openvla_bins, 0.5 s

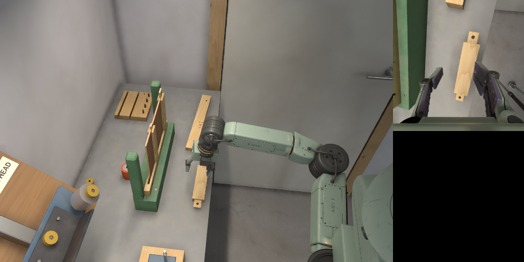R 7 140 1238, -19 58 79, 98 10 16, 67. Base. Camera 1059, 1 -71 -71

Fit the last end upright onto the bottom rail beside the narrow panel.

134 145 121 99 168 129 143 128 128 128
